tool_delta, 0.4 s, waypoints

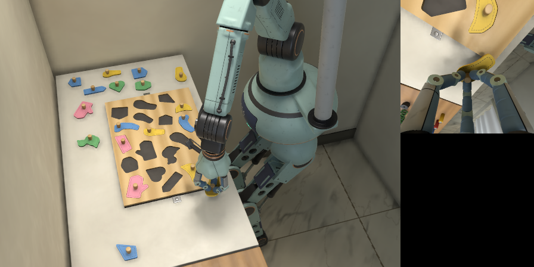R 36 1030 731, 1 100 0, 96 -1 28, 9, tips 0 -12 146, 12 6 146, -10 6 146. Base. Camera 1103, 0 74 67, 100 0 0

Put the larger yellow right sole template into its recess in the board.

R619467500500501552491t500508496i489493493m511493494 B500500500
